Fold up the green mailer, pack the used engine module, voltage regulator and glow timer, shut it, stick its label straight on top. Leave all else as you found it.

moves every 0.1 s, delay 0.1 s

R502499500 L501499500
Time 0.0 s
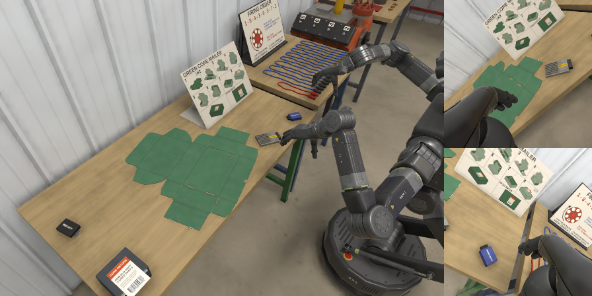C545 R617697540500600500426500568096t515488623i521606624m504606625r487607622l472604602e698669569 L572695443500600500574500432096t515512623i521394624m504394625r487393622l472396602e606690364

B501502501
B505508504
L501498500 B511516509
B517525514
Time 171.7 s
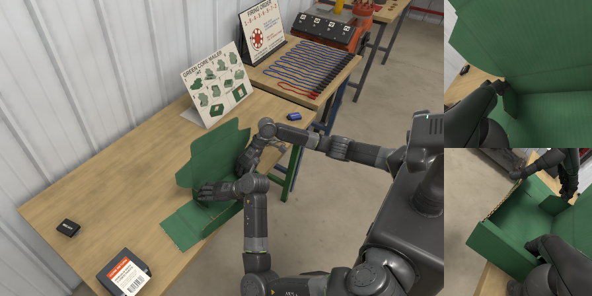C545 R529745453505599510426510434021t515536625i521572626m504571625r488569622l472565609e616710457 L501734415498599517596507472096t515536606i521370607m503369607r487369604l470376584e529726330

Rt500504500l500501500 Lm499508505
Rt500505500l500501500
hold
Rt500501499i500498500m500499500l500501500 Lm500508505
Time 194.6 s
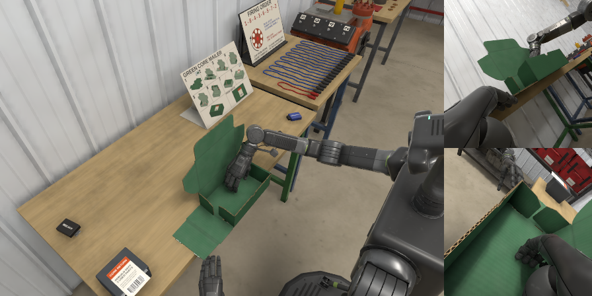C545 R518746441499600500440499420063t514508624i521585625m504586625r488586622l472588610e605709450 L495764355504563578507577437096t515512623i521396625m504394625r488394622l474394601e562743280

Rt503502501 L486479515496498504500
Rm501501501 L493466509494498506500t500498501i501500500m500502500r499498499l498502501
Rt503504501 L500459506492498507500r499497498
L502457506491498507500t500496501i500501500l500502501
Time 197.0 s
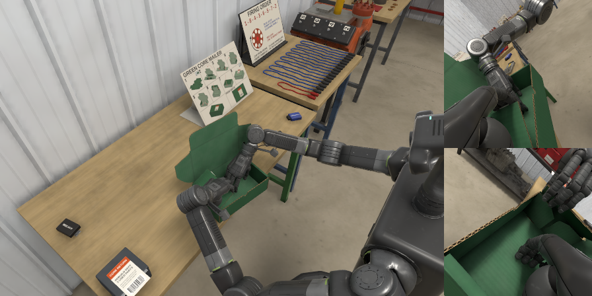C545 R519746442498600501440499420062t513509624i520586626m504586625r488586622l472588610e605709450 L501725407510598519441521422065t517491624i523412625m505410625r488402621l479430610e514712321

Rt507503500i501497500 L496520504498500497500t499490500i498508500m499503499
Ri502497500 Lt499483500i498513500m499506500r500503501
Rt507503501 Lt499478498i498516500m499508500l495491500
Rt507503501 L498512502499500497500t499483499i498512500m499506500r500505501l495490501
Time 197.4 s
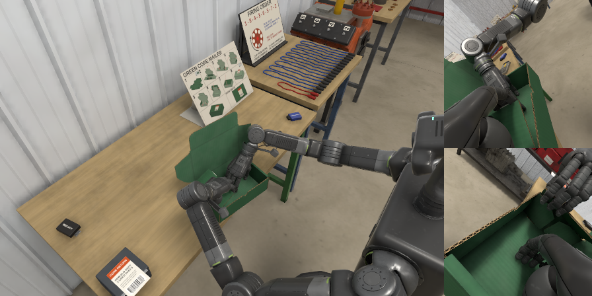C545 R519746441498600501440499420062t514509624i521586626m505585625r488586622l472588610e605709450 L501725407509598517439519423065t518490624i523411625m505410625r488401621l478428609e514711322

Rt508503501m500501501 L500501501500500499500t498495501i498505501m499503500r499506500l495487500
L498490500t498506501i498499501m499500500r500507500l495481499
Ri501498500 L494480498t499509500i498497500m499499500r500507500l496483499
Rm498501501 L489473497500502498500m500498500r500506500l498485497
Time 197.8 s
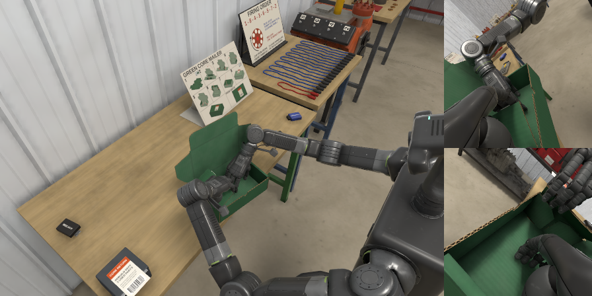C545 R518746442499600500440500420061t515508624i522585626m506585625r488586622l472588610e605709450 L499720406509598517439519423071t515496625i522409625m504409625r488406621l473413610e513709321

Rm498502500 L484470498499506499500i498498500r499506500l499489496
L480469499498510499500t500501500r500502500l499491496
Ri500498500m498502501 L476470498497512499500i500501500r500499500l499496499
Rm498502501 L470478490499509498500l499499500
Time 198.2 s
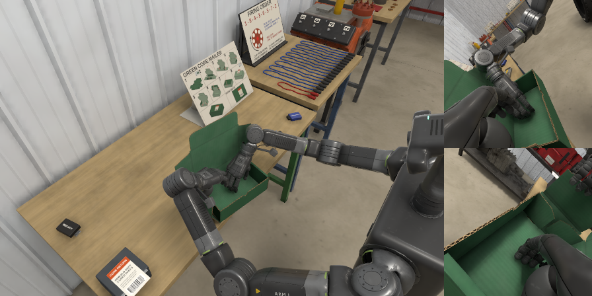C545 R518746442499600501440500420062t516509624i522585625m504585625r488586622l472588610e605709450 L492709405511598514430518430075t515498624i520408626m504409625r488409621l473406607e508697329

Ri499498500 L464488480501504497500l500501500
L459498472502499497500
Rt506503500 L457502470503496497500
L458504470503495497500
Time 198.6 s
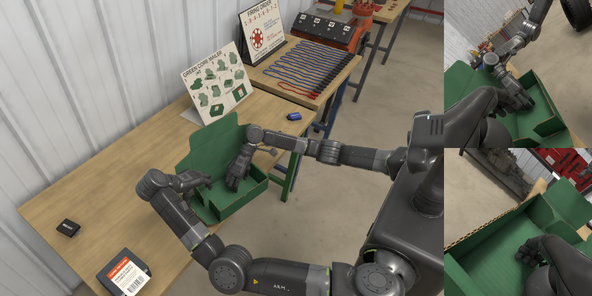C545 R518746441499600501441500420062t515508624i521585625m504585625r488586622l472588610e605709450 L474706393517597517431524431074t515498625i521409625m504408625r487408621l473410609e505687328

L461504472503495497500
L471503479
L487502490500499499500
Rm500503501
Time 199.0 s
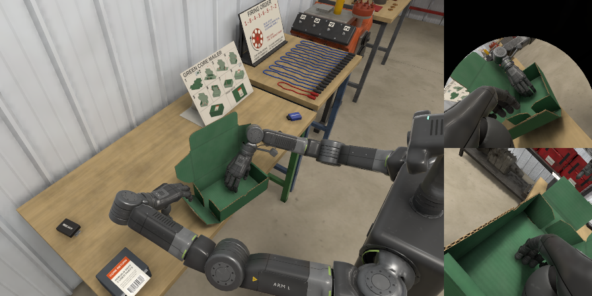C545 R518746441499600500441500420062t515508624i521585625m503585625r488586622l472588610e605709450 L465708385519596520434528430074t515498625i521409625m504408625r487408621l473410609e504678329

L501500502
Ri499498500
Rt505503501
L501500501500499500500
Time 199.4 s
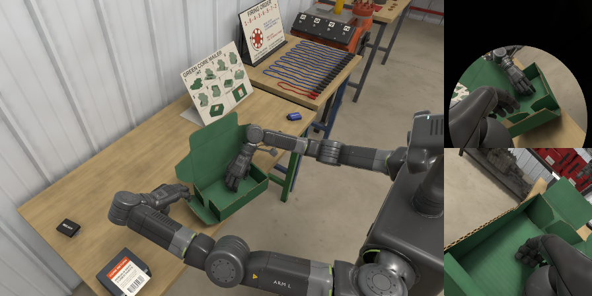C545 R518746442499600500440500420062t515508624i521585625m504585625r488586622l472588610e605709450 L465708386519596520434527430074t515498625i521409625m504408625r487408621l473410609e504677329

R505516500500500498500 L502500500 B501503497
R506516500 L503500498500499500500 B502505494
R506516500499499499500 L504499496500498500500 B502508492
R506516500499499499500 L505500494 B503510490
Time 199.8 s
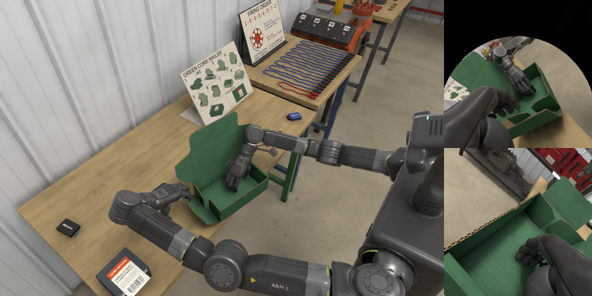C545 R518746442499600501440500420061t515509625i521585625m504586625r488586622l472588610e605709449 L465708386519596520435527429074t515498625i521409625m504408625r487408621l473410609e502682326

R507516500499498499500 L508499495500498500500 B504512488
R507516499499498499500t505502501 L508500494500497500500 B504513486
R507516500499498498500i500499501 L509501494500497500500 B504514486
R508516500499498499500 L509500494500497500500 B505515485
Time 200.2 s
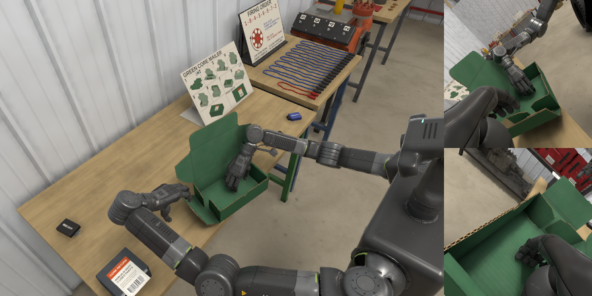C545 R518746442500600501440500420061t515509625i521585625m504586625r488586622l472588610e604709447 L465708386518596520434527430074t515498625i521409625m504408625r487408621l473410609e497690320

R508516500499497499500t505501500 L509499494500497500500 B505515484
R508516500m500502501 L509500494500497499500 B504515484
R508516500499498499500 L509500495500497499500e500509484 B504514486
R508516500500498499500t504500500m500501501 L509499495500498500500 B504512487
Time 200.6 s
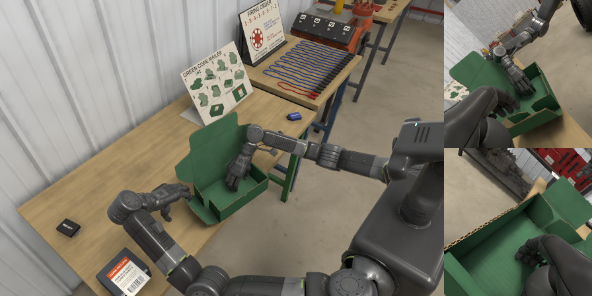C545 R518746442499600500440499420061t515510625i521585626m504587626r488586622l472588610e604709444 L465708386519596520435528430074t515498625i521409625m504408625r487408621l473410609e491695316

R507516500500498498500t505499500 L507499495500498500500 B504510489
R507516501i500499500 L506500498 B503509491
R507516501500499498500m500500501 L504500499500499500500 B502507494
Rt504498501 L502500499500499500500 B501504496
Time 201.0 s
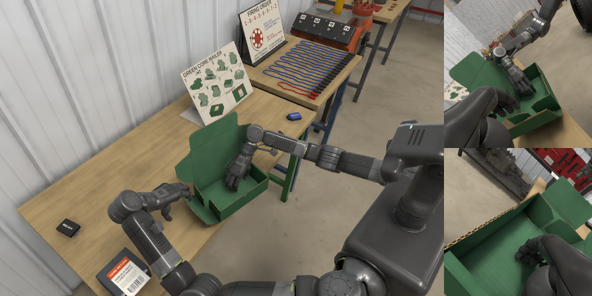C545 R518746442499600500440499420061t516510624i521585626m504586625r488586622l472588610e603709442 L465708387519596520434527430074t515498625i521409625m504408625r487408621l473410609e487698314

Ri499498500
Ri499499500m500500501
R506516502i500499499
Rt503498500
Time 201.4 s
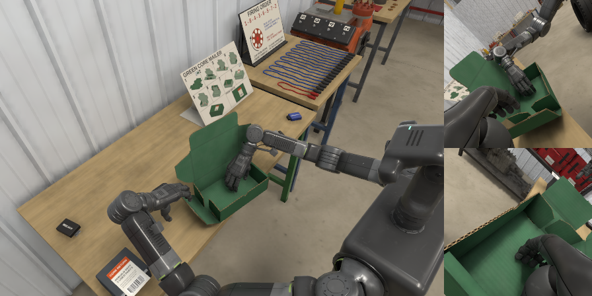C545 R518746442499600501440500420061t516510625i521584625m504586625r488586622l472588610e603709442 L465708386519596520434528430074t515498625i521409625m504408625r487408621l473410609e486698313

Rt503497500
Ri500501500
Rt503497500m499499501
hold
Rt503497500
hold
R500500501500500500500t503496501m500499501
R500502501i500501501 L499504497501493499500
R501506501t501498500 L498510491503483498500
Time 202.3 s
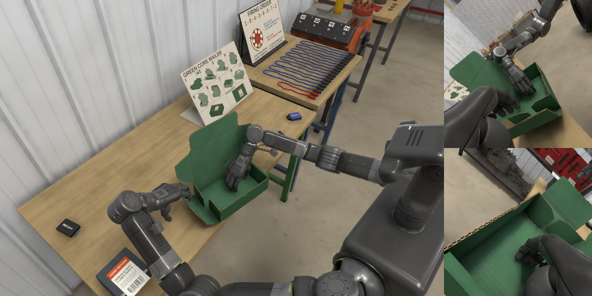C545 R518746442499600500440499420065t518506625i521585625m504585626r488586622l472588610e603709442 L464708387518596521437528428074t515498625i521409625m504408625r487408621l473410609e487699312

R503510500t498502500 L499515484504477497500
R503513500t497502500 L500518484504476497500
R503515500t496503500 L503523492504480498500
Rt496504500 L507529501503486498500
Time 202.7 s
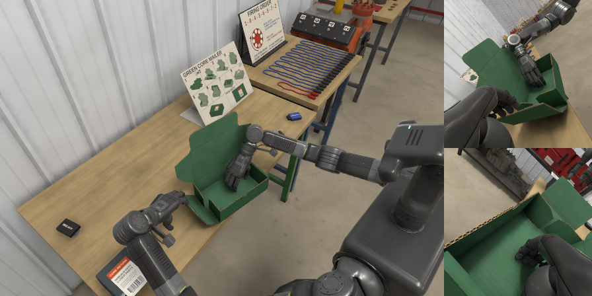C545 R518746442498600501440499420065t518505624i520585626m504584626r488586622l472588610e603709442 L464716381513594532463534414074t515498625i521409625m504408625r487408621l473410609e492710295

Rt496505500i501501500 L512525509502492499500
Ri501501499 L516516514500496500500
Rt495507500 L520502519498499501500
R503515501i501501500 L523491523496503501500
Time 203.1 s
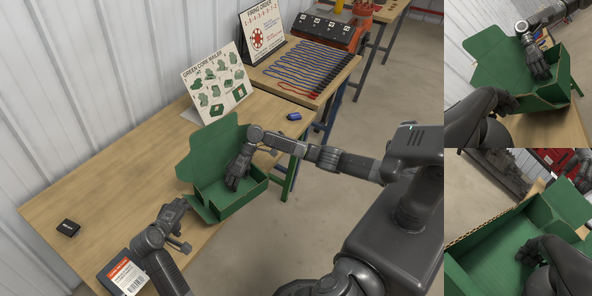C545 R518746442498600501440499420065t517505624i521585625m504584625r488586622l472588610e603709442 L469723385511593534471536411074t515498625i521409625m504408625r487408621l473410609e496716293

Rt495508500m500501501 L524485527495506502500
Rt494509500m500502501 L525487529495508502500i500499500
Rt494510500 L525493530495510502500
Ri501500500 L524497530495513502500
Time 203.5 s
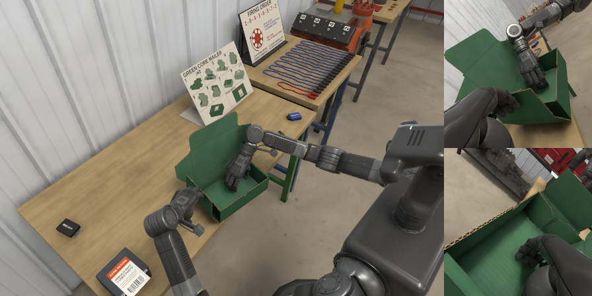C545 R518746442498600501440500420065t517505624i521586625m504585625r488586622l472588610e603709442 L479718395511596527462529412074t515498625i521409625m504408625r487408621l473410609e493713304

Rt493510499m501501501 L521503531497516502500
Rt493511499 L518509531498520501500i500501500m500501500r500502500l499500500
Rm501501501 L514515529499522501500r500504500
Rt493511500i501499501 L511518527499523501500t500488500i500506500m500504500r500506500l499501500
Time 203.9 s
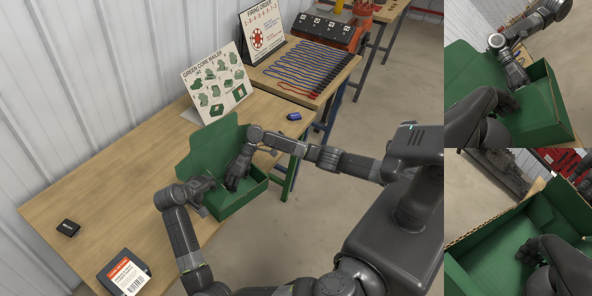C545 R518746442498600501439499420064t515507624i521586625m504586625r488586622l472588610e603709442 L488721409516597518437524426072t515498625i521412625m504409625r488410621l473412610e494709321

L508522521499518501500t501475499i500511500m500507500l500501500
L506525514498511502500t502461493i500519498m500512498r500503500
L503519506498505502500t500504500i500499500m500502500l499497499
Ri501498500 L503512503t499513500i500493500l499496499
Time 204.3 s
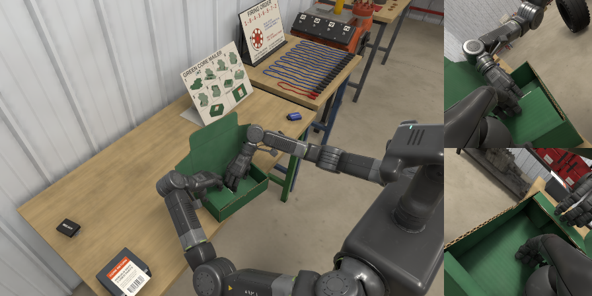C545 R518746442498600501439500420062t514509624i521586626m504586625r488586622l472588610e603709442 L490728414516598514425521438041t517477623i521425625m504419624r488415621l474417611e495707331

Rt496509500m500501501 L503507504500500500500t498517501i500489501
L500502502t499508500i500494500l499498499
Lt500501500i500499500l499497499
Ri500498500 Lt500498500i500502500l499498499
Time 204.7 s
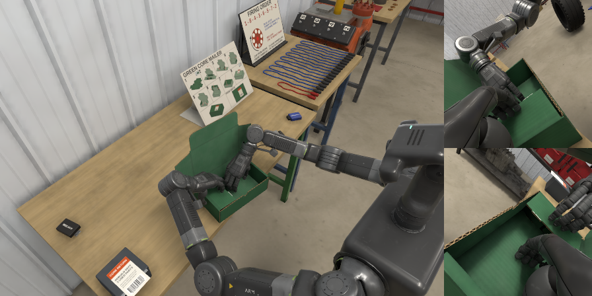C545 R518746442498600501439500420062t514509624i522586625m504586625r488586622l472588610e603709442 L491730415516598513424521438063t515493625i521414625m504416625r488415621l473416611e496708331

Rt497508500 Lt500498500m499500501
hold
Rm500501501 L499503501499500502500t500497500i500503500m500504500r500504500
Rt498508500 L499511502495500506500t500491500i500508500m500509500r500510500l500502498
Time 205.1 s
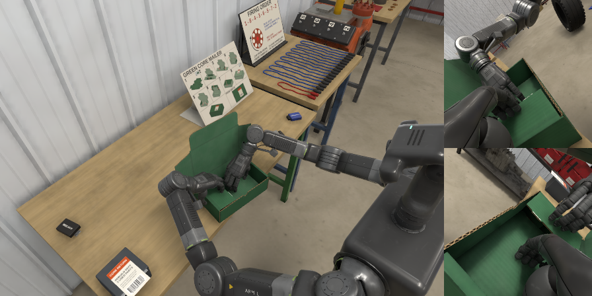C545 R518746442498600501440500420062t514509625i521586625m504585625r488586622l472588610e603709442 L491730414516598513424521438061t515491625i521416626m504415626r488415621l473417611e496708331

L498518504492500510500t500488500i500512500m500512500r500512500l500505498
L497519506492500512500t500489500i500512500m500512500r500511500
L494516508493499512500t500494499i500502499m500500499r500502500l499504499
Rt499507500 L492515509495499510500i500498499
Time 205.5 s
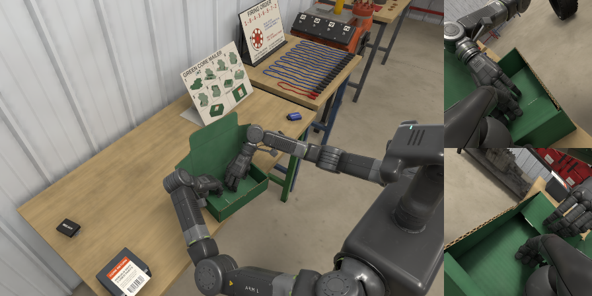C545 R518746442498600501440500420062t514509625i521586625m504585625r488586622l472588610e603709442 L489737416500600502422502437040t515482625i521427626m504426625r488428621l473422609e496706334

Ri500498501 L492516509496500508500t500491498i500503499m500501499r500501500l500505500
L493514506497500505500t500493499i500507500m500505500r500505500l500506500
L494510505499500503500
Rt499507500 L495509504499500502500t500495500
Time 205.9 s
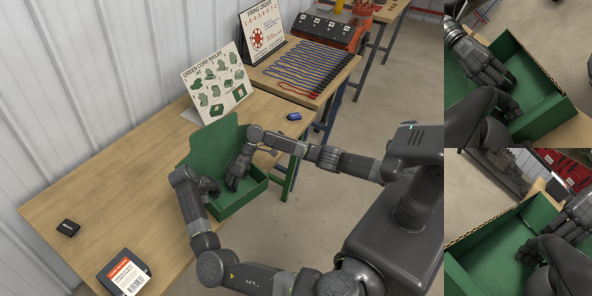C545 R518746442498600501440499420061t514509624i521586626m504585626r488586622l472588610e603709442 L486742418493600498423493437035t516478624i521429625m504427625r488431621l472429609e497705337

L495509503499500502500t500493499i500505499m500502500r500502500l500502500
Rt500506499i499497499 Lt500492499i500505499m500503500r500502500l500503500
Rm500502500 L498502501499500501500t500491499i500506499m500503500r500503500
Rt500506500 L499501500499500501500t500491498i499506499m500503499l500502500
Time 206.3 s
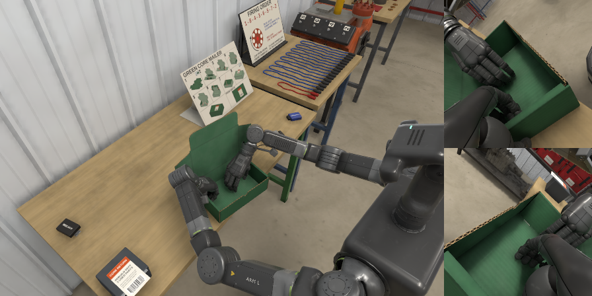C545 R518746442498600501440499420062t514509624i521586625m504585625r488586622l472588610e603709442 L485744419491600497423491437029t516475624i521432625m504430625r488433621l472431609e498704338

L499501501499500501500t500489498i499507499m500503499r500503500l500502500
Rt501507501 L499501500t500488497i499508498m500504499r500502500l500502500
Lt500487497i500509498r500503499
Lt500486497i500510498m500504500l500502500
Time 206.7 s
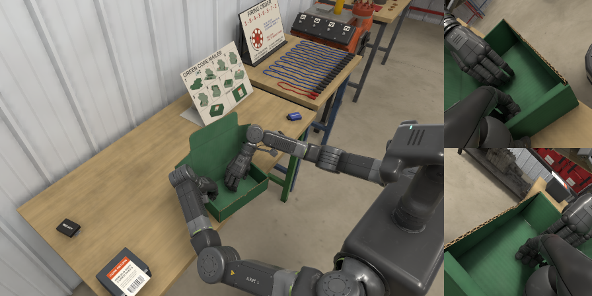C545 R518746442498600501440500420062t514509624i521586625m504585625r488586622l472588610e602709442 L485744418490599496423490437025t516473624i521433625m504432624r487434622l472434609e498704339

L498501500501500499500t500484496
Ri500497501 L496500498504500494500t500483495i499511497m500505499
Rt502506501 L495500497508500490500t500481494i499513496m500506498l501502500
L494500497510500487500
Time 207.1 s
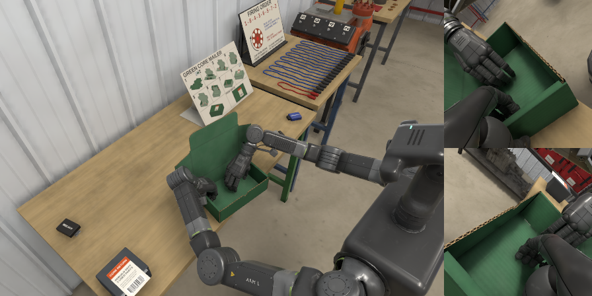C545 R518746442498600501440500420062t514509625i521586626m504586625r488586622l472588610e602709442 L484744418499600504422502437022t515470623i520433625m504433625r487434621l472436609e498705337

L494499497510500487500t501482495i500515496m500507498r501504499
Rt502505500 L494499497510500487500
Ri499497500 L496499498508500490500t501483495i500515496m500508498r501505499l500501500
L498500500501500499500t501483494i499515495m501508497r500505499l500502500
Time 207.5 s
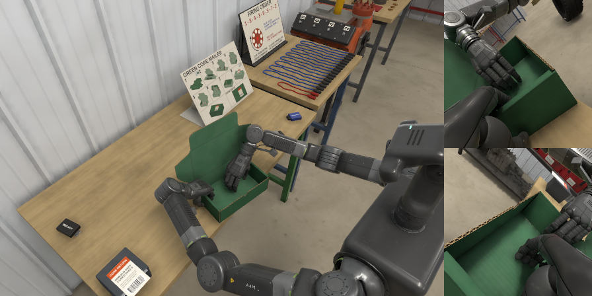C545 R518746442498600501440500420062t514509625i521585626m504586625r488586622l472588610e602709442 L483744417514598515424520438013t516465622i521437625m504436625r488436621l473436609e498708335

Rt502505500 L501500501495500507500t501482494i499515495
Rm500501501 L502501502492500511500t501482493i499515495m500507497r500504499l500503500
L502502502492499510500t501480493r500504499l500501500
Rt503505500 L501502502t501479492i500515495m500507498r500504499l500501500
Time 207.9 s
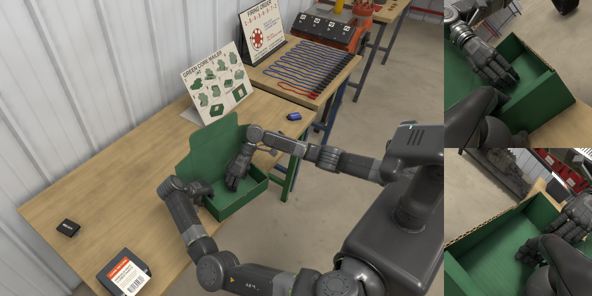C545 R518746442498600501440499420062t514508624i521585625m504586625r488586622l472588610e602709442 L483744417501600506423504437009t515464623i520441624m504440623r488440620l473439609e497706336

L500502501498500502500t502477490l500501500
Lt502475490i499515495m501506499r500503499
Lt502476489i499514495m500505499r500501500l500501500
Lt502475489i499515494m500507498l500501500
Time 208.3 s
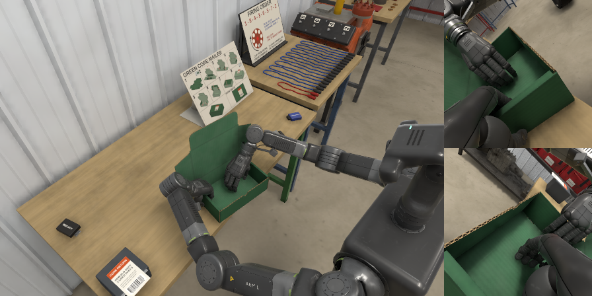C545 R518746442498600501441499420062t514508624i521585625m504585625r488586622l472588610e602709442 L483744417500600505423503437004t515462622i521443624m504443624r488442620l473440609e497706336

L501502501505500503500t502474488i499516493m500508497l500501500
L502502500511500509500t502478491i499514495m501506498
Rt503506501i499498500 L502503500516500512500t501481493i499512496m501505498e498520466
Rm500502500 L502503500517500513500t501483494i499510496
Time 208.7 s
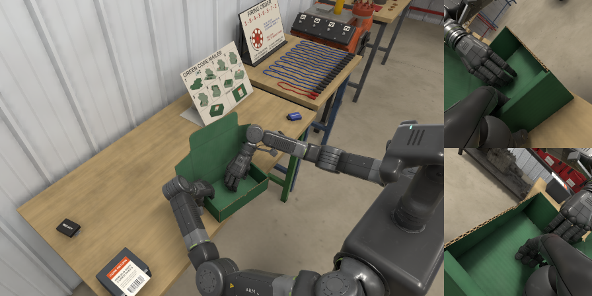C545 R518746442498600501441499420062t514508624i521585625m504585625r488586622l472588610e602709442 L483744417487597521422503437004t516462623i521444625m505443624r488442620l473441609e497711328

L502504500517500513500t500485495m500504498
Rt504506500i500499500 L501505500516500513500t500486495i499509497
L501506500515500512500i500507497r500500501
Rt504506500 L501508500513500510500t500486495
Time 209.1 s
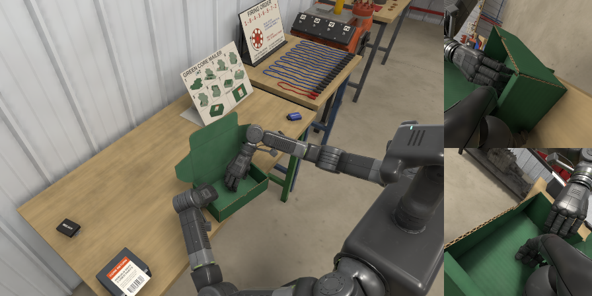C545 R518746442498600501440500420062t514508624i521585625m504586625r488586622l472588610e602709442 L483745417472588538422503438004t515463623i520444624m505443624r488442620l473441609e498718315

L501510500512501509500t500487496
L501513500511501509500t500489496i500506498r500501500
Rt505506501m500500501 L500514500508500507500t500494498i500503499m500501499
L500516500505501504500t499499499i500499500m500499500r500499500
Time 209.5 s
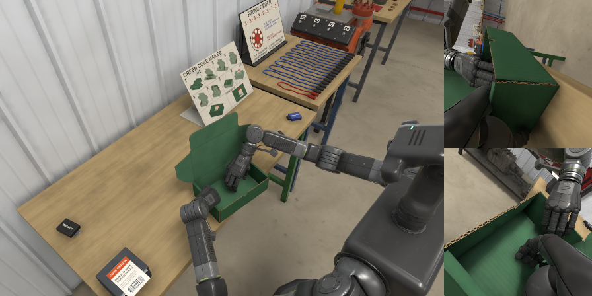C545 R518746442498600501440500420062t514509624i521586625m504586625r488586622l472588610e602709441 L483744417463579549422502437006t516465624i521445624m505444623r488442621l473441609e501722309

Lt499499499i500498500m500498500r500498500l500499500
Lt499500499i500497500m500497500r500497500l500498500
L499515499i500496501m500496501r500497500l500497500
Lt499501500i500495501m500495501r500496500l500495500
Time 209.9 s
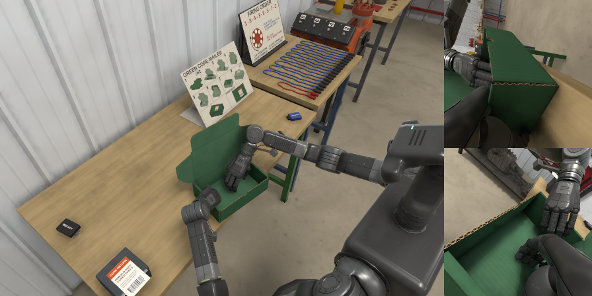C545 R518746442498600502440500420062t514509625i521585625m504586625r488586622l472588610e602709442 L483745417463579549422503438011t516467623i521442624m505441624r488439621l473439609e501722309

Rt506505500m501499500 Lt499504500i500494501m500494501r500494500l500493500
Lt499506501i500495501
Lm500497501
Lt500502500i500498500
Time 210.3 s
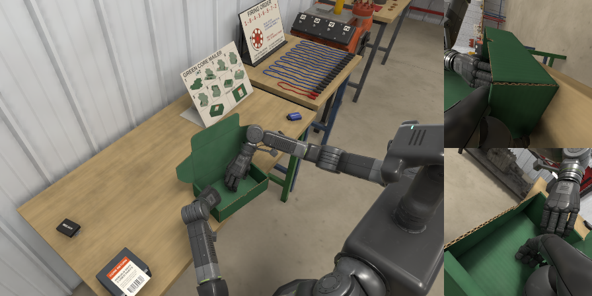C545 R518746442498600502440500420062t514509624i521585625m504586625r488586622l472588610e602709442 L483745417463579550422503438023t515473624i521435626m504435625r488434621l473432609e501722309

Ll499499500
Rm500499500 Li500499500
hold
Rm500498501 Lt500500501
Rt506504501i500498501
hold
Rt507505500
Rm499498500
hold
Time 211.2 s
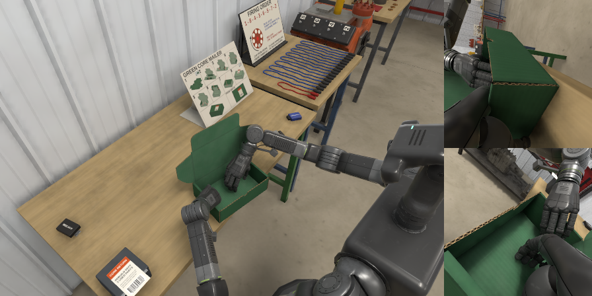C545 R518746442497600501441499420062t515508624i521585626m504585626r488586622l472588610e602709441 L483745417463579550422503438024t515473625i521434625m504434625r488433621l472431609e501722309

R501510501499505498500 L498500498501501501500
R499503501499511498500 L498479499497501498500
R498495501499514498500t507504501i500499500 L498457501496501496500
R497488501500516499500i499499499m500500499 L500445501495500495500m500499500
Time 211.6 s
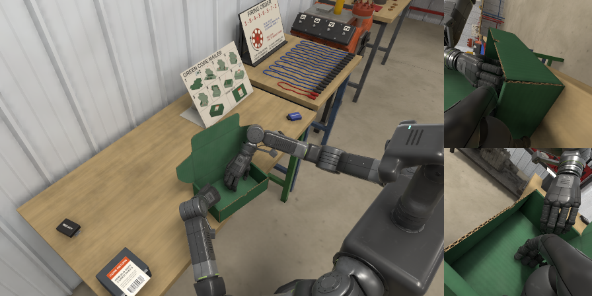C545 R517746442500600500432500427057t520512625i521584626m504584626r488586622l472588610e604710442 L482737417467583546421503438024t515473625i521434625m504434625r488433621l472431609e498718312

R498485500500517502500t497498500i500500499m500501499 L501453498494500495500t500506500i500494500m500494500r500494500l500494500
R499488499499518505500t494496500i500502500 L502466496494500495500t500511500i500488500m500488500r500488500l500489500
R500493499498521507500i500502500m500502500 L500479494494500495500t500516500i500484500m500484500r500484500l500485500
R500497499497523509500 L499487493494500495500t500517500i500483500m500483500r500485501l501486500
